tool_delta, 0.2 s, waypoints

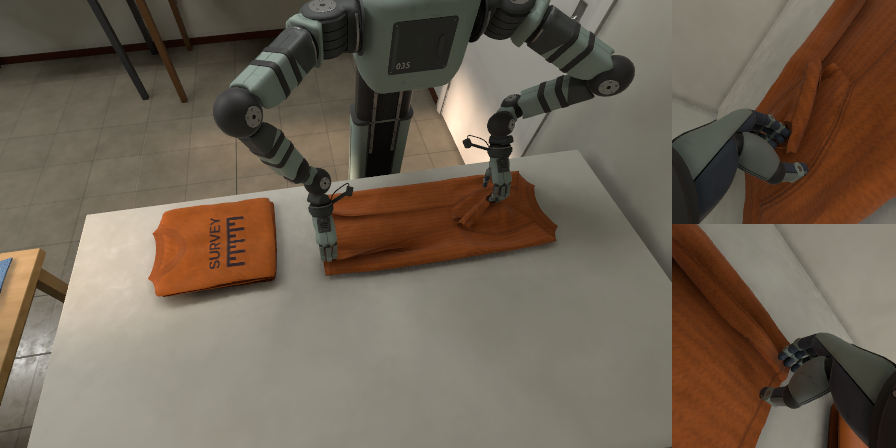R -29 894 492, 1 100 -1, 15 -1 -99, 44, tips 12 11 105, 18 67 105, 4 67 105, -11 68 102. L 452 886 678, 0 100 0, -17 0 99, 44, tips 12 -11 105, 17 -67 105, 4 -68 105, -11 -68 102. Base. Camera 1701, -1 84 54, 100 2 0

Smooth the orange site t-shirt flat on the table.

R500496501500499500501t500500500i500500500m500500500r500500500 L500505500t500499500m500500500r500500500
